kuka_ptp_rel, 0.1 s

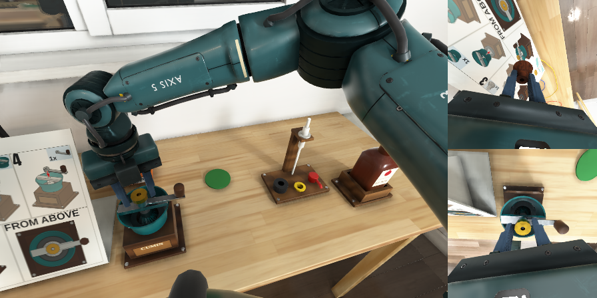R joints 112 -9 -110 81 -63 72 59, 392 122 156, -1 0 -100, 39 -92 -1, 39. L joints 118 91 -94 125 -91 110 -92, 327 432 251, 13 20 -97, -84 54 0, 23. Torso joints 384. Base. Head -8 41. Camera 113 -12 500, 75 -10 -66, -14 -99 0

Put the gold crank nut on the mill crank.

R: PTP_REL {A1 -1.22, A2 0.44, A3 1.30, A4 -0.10, A5 -1.50, A6 1.20, A7 -11.50}
L: PTP_REL {A1 -0.01, A2 -0.08, A3 -0.01, A4 -0.03, A5 0.01, A6 0.01, A7 0.05}
L: GRIP(0.0)
